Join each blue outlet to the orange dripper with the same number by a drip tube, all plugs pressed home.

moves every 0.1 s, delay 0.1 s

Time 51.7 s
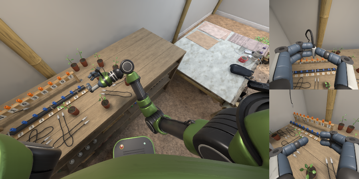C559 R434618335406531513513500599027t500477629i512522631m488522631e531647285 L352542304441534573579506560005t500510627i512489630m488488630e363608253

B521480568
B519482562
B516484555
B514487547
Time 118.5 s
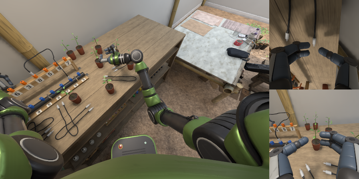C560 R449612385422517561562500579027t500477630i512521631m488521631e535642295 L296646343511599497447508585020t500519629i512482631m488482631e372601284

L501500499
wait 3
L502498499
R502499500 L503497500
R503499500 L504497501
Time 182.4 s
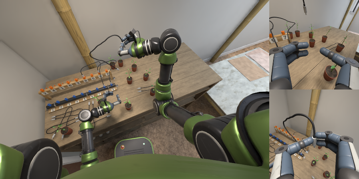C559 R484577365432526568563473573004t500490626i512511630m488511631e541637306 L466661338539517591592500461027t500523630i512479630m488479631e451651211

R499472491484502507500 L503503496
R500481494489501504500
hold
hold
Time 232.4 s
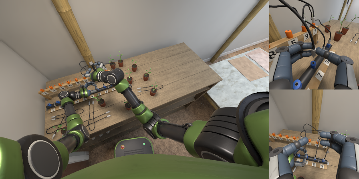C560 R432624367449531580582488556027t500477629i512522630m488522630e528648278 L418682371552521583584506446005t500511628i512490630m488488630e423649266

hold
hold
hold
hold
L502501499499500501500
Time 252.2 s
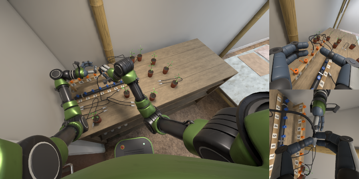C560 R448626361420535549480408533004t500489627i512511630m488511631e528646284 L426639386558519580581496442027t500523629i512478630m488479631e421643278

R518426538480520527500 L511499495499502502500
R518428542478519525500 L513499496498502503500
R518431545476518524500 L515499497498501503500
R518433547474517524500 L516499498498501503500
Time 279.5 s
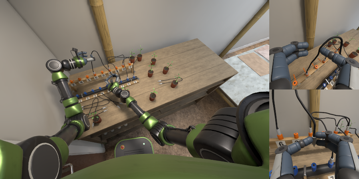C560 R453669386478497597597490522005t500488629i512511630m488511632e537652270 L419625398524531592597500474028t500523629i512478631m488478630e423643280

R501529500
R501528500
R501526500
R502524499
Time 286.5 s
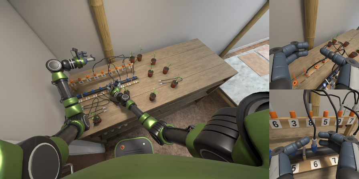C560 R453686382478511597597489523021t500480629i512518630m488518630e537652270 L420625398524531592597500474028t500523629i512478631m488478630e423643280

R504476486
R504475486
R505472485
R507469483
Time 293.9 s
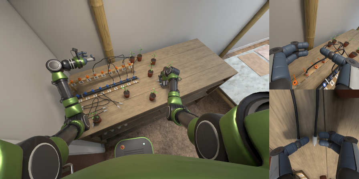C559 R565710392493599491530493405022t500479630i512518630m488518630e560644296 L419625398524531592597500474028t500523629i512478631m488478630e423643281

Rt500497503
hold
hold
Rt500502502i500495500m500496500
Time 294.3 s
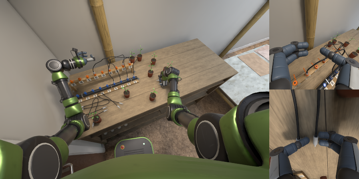C559 R565711392493599491530494405021t500480629i512518630m488518630e560644296 L419625398524531592597500474028t500523629i512478631m488478630e423643280

Rt500503501
Rt500504501i500495500m500495500
Rt500503501i500495500m500495500
Rt500503502m500495500
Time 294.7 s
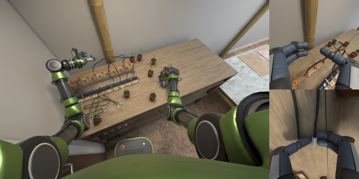C560 R565711392493599491530494405012t500484627i512513630m488514630e560644296 L419625398524531592597500474028t500523629i512478631m488478630e423643280

R500508494
Rt500497502i500500501m500501500
Rt500500501i500498499m500498499
Rt500502499i500496498m500496498
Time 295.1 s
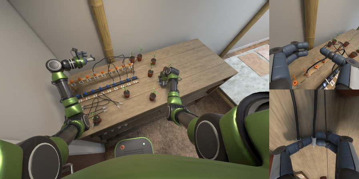C559 R565711392493599491530493405008t500486627i512510630m488511630e560644296 L419625398524531592597500474028t500523629i512478631m488478630e423643280

Rt500504499i500496498m500495498
Ri500496499
hold
hold
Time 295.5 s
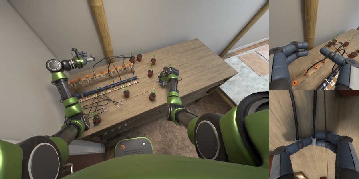C559 R565711392493599490530493405006t500487626i512510629m488510630e560644296 L419625398524531592597500474028t500523629i512478631m488478630e423643280

R500505496t500504500i500496499m500496498
R500504496t500507498i500494498m500494497
R500502496m500493496
R500499496t500507497i500493497
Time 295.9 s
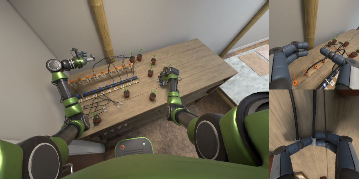C560 R565711392493599490530492405005t500488626i512509629m488510630e560644296 L419625398524531592597500474028t500523629i512478631m488478630e423643280

R500493497
R500486498500499500500 L501499498
R501476501 L502499498
R502469502501498499500 L503498498500499500500
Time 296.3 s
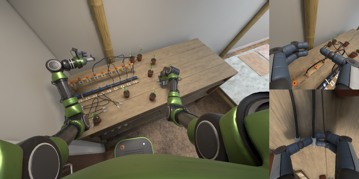C560 R565709391493599489531492405004t500488626i512509630m488510630e560644295 L419625398524531592597500474028t500523629i512478631m488478630e423643280

R503460504502496498500 L506498498
R504453505503494498500 L508497497
R506444505504493497500 L511496496500498501500
R507437503505492497500 L513495496
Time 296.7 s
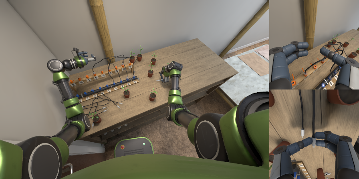C560 R566694393495600492535494407004t500488626i512509630m488510630e560644295 L421624398523531592597500475028t500523629i512478631m488478630e424643279

R508429501507490497500 L517494495499497501500
R509423498508489497500 L521493494500497501500
R510418495510487497500 L524492493500496502500
R510414492512486497500 L527491492500495502500
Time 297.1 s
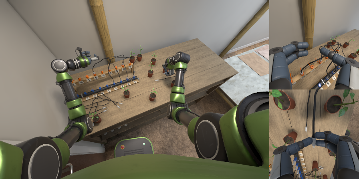C560 R569669393500600501546501411004t500488626i512509630m488510630e561643297 L427623396519532593598502479028t500523629i512478631m488478630e427645277

R510412488514485497500 L529489492501495501500
R510411484516483498500 L532489490501495501500
R509412479518482499500 L533487489502494501500
R508412475520481500500 L534487488502494501500
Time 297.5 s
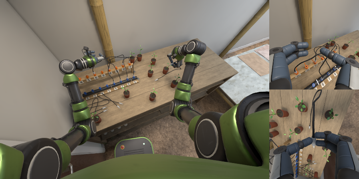C560 R572638390501598519562514423004t500488626i512509630m488510630e565641300 L438619394513532594599504485028t500523629i512478631m488478630e432647274

R507413470521480500500 L535486488502494501500
R505413466522478499500 L535487488502494500500
R504415461523476497500 L536486488503493500500
R502416457523475496500 L536486488503493500500
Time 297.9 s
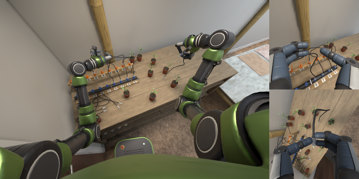C560 R574607380495590544579530447004t500488626i512509630m488510630e573637304 L450614390505530595600505493028t500523629i512478631m488478630e438649270

R500419452523473494500 L536486487504493500500
R499422448523471491500 L535486487504493499500
R497430445521471489500 L534486487504494499500
R496438443519472487500 L532485487504494499500
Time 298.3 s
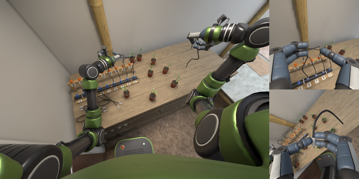C560 R574579364485575564594532485004t500488626i512509630m488510630e587628308 L462610386497526597600505502028t500523629i512478631m488478630e443651266

R496449445515474486500 L529486488504495499500
R496457448512476485500 L526488488504496498500
R496466454509479486500 L523489489504497498500
R496471458508481487500 L520490490504497498500
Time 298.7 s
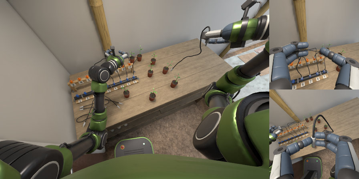C560 R573561346476566572597514519004t500488626i512509630m488510630e603614310 L473605382491521597600503509028t500523629i512478631m488478630e447651264

R497475462506483488500 L517490491503497499500
R498478466505484489500 L515491491503497499500
R498485476503489492500 L510493493
L505497496
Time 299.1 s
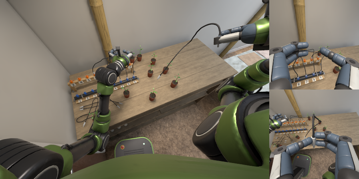C560 R572553333472564572592497539004t500488626i512509630m488510630e614602309 L479602379488518598599501512028t500523629i512478631m488478630e450651263

hold
hold
hold
hold
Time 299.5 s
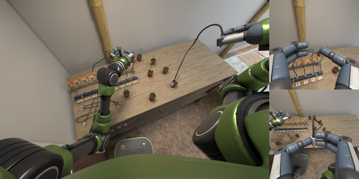C560 R572552332471564571591495542004t500488626i512509630m488510630e616599309 L480601379487517598599501513028t500523629i512478631m488478630e450651263

hold
R499499497
R498498497 L498499498
L498499498
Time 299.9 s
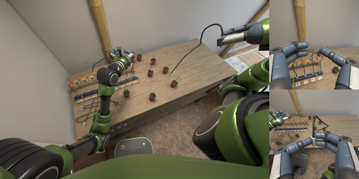C560 R572552331471564571591495541004t500488626i512509630m488510630e616599309 L480601379487517598599501513028t500523629i512478631m488478630e450651263

hold
hold
hold
hold
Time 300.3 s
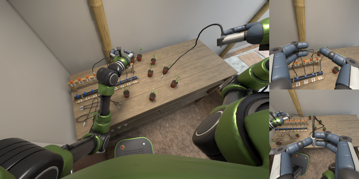C560 R572552331471564571591495541004t500488626i512509630m488510630e616599309 L480601379487517598599501513028t500523629i512478631m488478630e450651263

hold
hold
hold
hold
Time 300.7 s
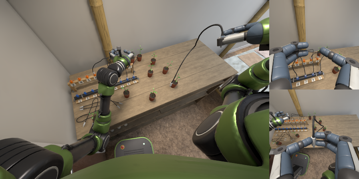C560 R572552331471564571591495541004t500488626i512509630m488510630e616599309 L480601379487517598599501513028t500523629i512478631m488478630e450651263

hold
B500499501
B502493508
B507482520
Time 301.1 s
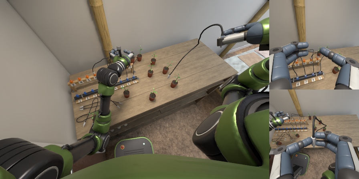C559 R572552331471564571591495541004t500488626i512509630m488510630e616599309 L480601379487517598599501513028t500523629i512478631m488478630e450651263

B512469533
B516458543
B519452550
B520450552
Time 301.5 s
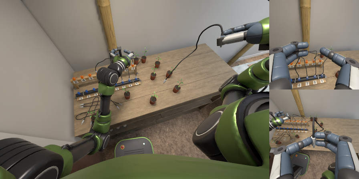C559 R572551332471564571591495541004t500488626i512509630m488510630e617599307 L480601380488517598599500513028t500523629i512478631m488478630e450651264

B519453550
B516460543
B512470533
B507483520
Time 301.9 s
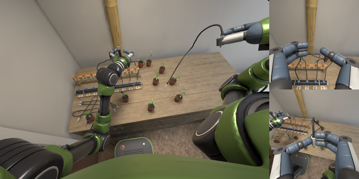C560 R571552331471564571591496542004t500488626i512509630m488510630e613599306 L479601379487517598599501513028t500523629i512478631m488478630e447651262

hold
hold
hold
hold
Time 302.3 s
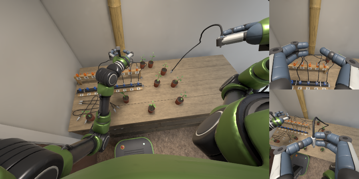C560 R571551331471564571591495542004t500488626i512509630m488510630e617598309 L479601378487517598599500513028t500523629i512478631m488478630e450652262

hold
hold
hold
hold
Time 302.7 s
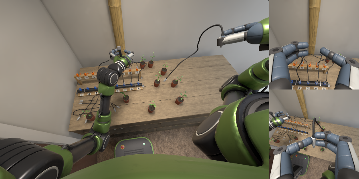C560 R572552331471564571591496541004t500488626i512509630m488510630e616599309 L480601379487517598599501513028t500523629i512478631m488478630e450651263

hold
hold
hold
R500500499
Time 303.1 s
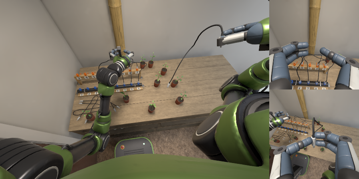C559 R572552331471564571591495542004t500488626i512509630m488510630e617599309 L480601379487517598599500513028t500523629i512478631m488478630e450651263

hold
R499499499
R496498499 L498500498
R493498501 L496501497
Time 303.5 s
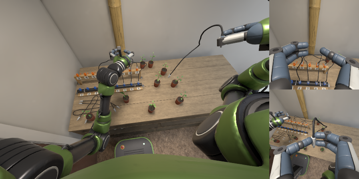C560 R572552331471564571591495541004t500488626i512509630m488510630e616599309 L480601379487517598599501513028t500523629i512478631m488478630e450651263

R487499506501500501500 L495504497500501501500
R482499511501501502500 L493507497
R475499517501501504500 L491510496499501501500
R469498522501501505500 L489513496499501502500
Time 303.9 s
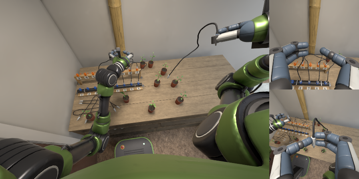C559 R568552335470563572591496541004t500488626i512509630m488510630e613599313 L478603378488517598599502512028t500523629i512478631m488478630e449652262

R461497526501501506500 L487516494499502502500
R453496529502502507500 L485519494499502502500
R445495532501502508500 L482522492499502502500
R437494534501503509500 L480524491499503502500
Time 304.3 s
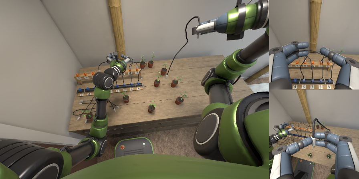C560 R554551345467560573592503539004t500488626i512509630m488510630e599601322 L474609377490518598599504510028t500523629i512478631m488478630e447653257

R429492534500503510500 L479527489499503502500
R422492534499504510500 L478529488500503502500
R418492533498504509500 L477530487500502501500
R416493532497504508500 L476530486
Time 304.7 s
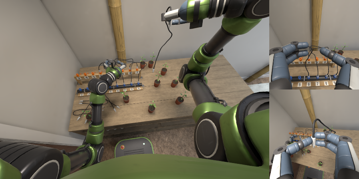C560 R529548358463557573592514536004t500488626i512509630m488510630e573604333 L467619373493519598600507506028t500523629i512478631m488478630e444655247

R415494530497505506500 L476530486500501500500
R414496529496505504500 L476530486
R413498528496506501500 L477530486500500499500
R412500527496506498500 L477530486500499498500
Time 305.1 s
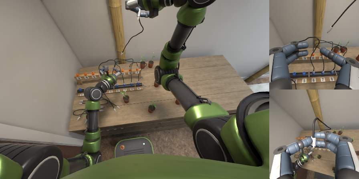C560 R500547369463559572593522529004t500488626i512509630m488510630e541604335 L459630369494519598600507505028t500523629i512478631m488478630e443655237

R413502524497506495500 L478530486501499498500
R417504520498506492500 L478528486501498498500
R424505514500506490500 L480526486501498498500
R432506509502505489500 L482522487501497498500
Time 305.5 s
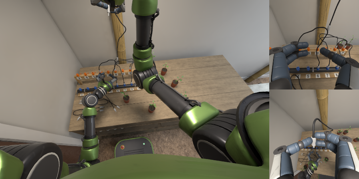C560 R470548378473565571596517521004t500488626i512509630m488510630e514600328 L451641365493519598600504506028t500523629i512478631m488478630e444654227

R441505506503504489500 L484520488501497498500
R450505504503503490500 L487518489501497498500
R457503503504502490500 L488515490501497498500
R461503502504502491500 L489514491501497498500
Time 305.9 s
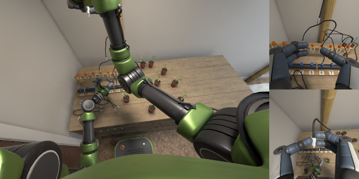C559 R449551381485566574598504517004t500488626i512509630m488510630e497595320 L445648361490518598600501510028t500523629i512478631m488478630e446653221

R471501501504501493500 L492510493
R484500499 L496506495
hold
hold
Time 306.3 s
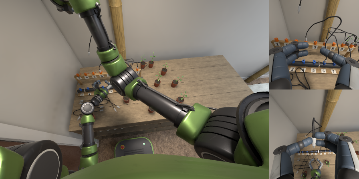C559 R439551382491564576599495516004t500488626i512509630m488510630e490591315 L442651359488517598599500512028t500523629i512478631m488478630e447653218

hold
hold
hold
hold
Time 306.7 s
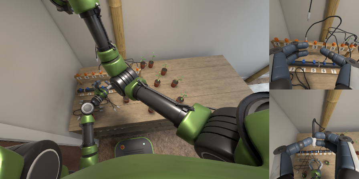C560 R439551382491564576599495516004t500488626i512509630m488510630e489592315 L442652359488517598599500512028t500523629i512478631m488478630e447653218

R503500499 L502499500
R504500500 L503499500
hold
hold
